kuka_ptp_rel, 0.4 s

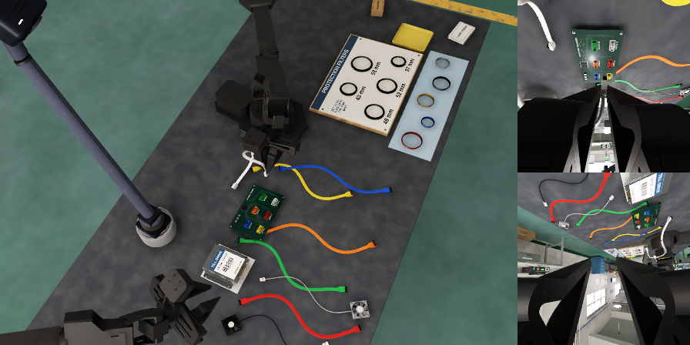R joints 45 -11 117 49 32 -63, 310 -103 236, 22 80 -56, -96 26 -1, 29. L joints 47 -33 141 18 48 -46, 198 249 142, 11 -47 -88, 99 12 6, 5. Camera 643 -285 1234, -35 40 -85, 82 57 -7

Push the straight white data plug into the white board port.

L: PTP_REL {A1 -5.80, A2 11.20, A3 4.23, A4 12.24, A5 -10.60, A6 -16.39}
L: GRIP(0.0)
